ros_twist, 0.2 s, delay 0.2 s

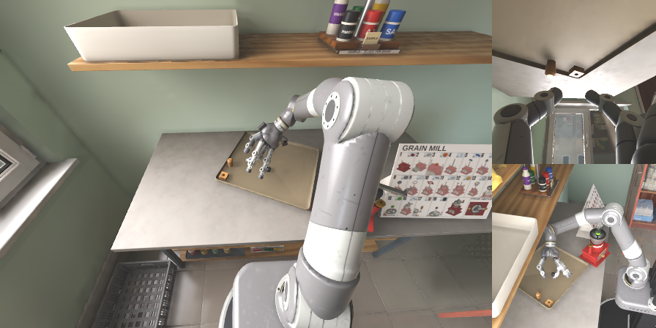R 582 118 959, -11 68 -72, -99 -11 5, 36, tips 0 -31 176, 30 124 157, 0 29 178, -30 118 163. Base. Camera 19 153 1504, 68 -3 -73, -4 -100 0

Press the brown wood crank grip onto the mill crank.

twist: {linear: {x: 0.085, y: 0.133, z: -0.073}, angular: {x: 0.00, y: 0.00, z: 0.00}}
gripper: {position: 0.036}
thumb: {thumb_x: 0.000, thumb_y: 0.000, thumb_z: 0.000}
index: {index_x: 0.000, index_y: 0.000, index_z: 0.000}
middle: {middle_x: 0.000, middle_y: 0.000, middle_z: 0.000}
ring: {ring_x: 0.000, ring_y: 0.006, ring_z: -0.009}
cmd_vel: {linear: {x: 0.000, y: 0.000}, angular: {z: 0.00}}
